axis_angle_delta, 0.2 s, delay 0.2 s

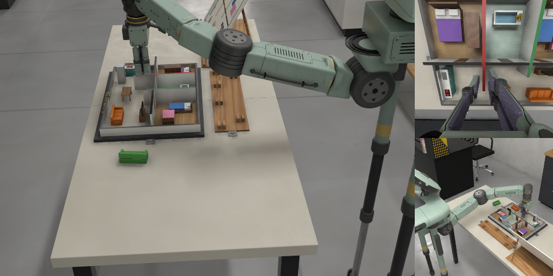R 821 -260 89, 0 0 -100, 0 100 0, 18. Camera 661 1231 838, -1 -83 -56, -100 4 -3

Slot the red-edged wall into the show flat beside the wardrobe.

position: -4.2 1.8 6.1; gripper: 6.0
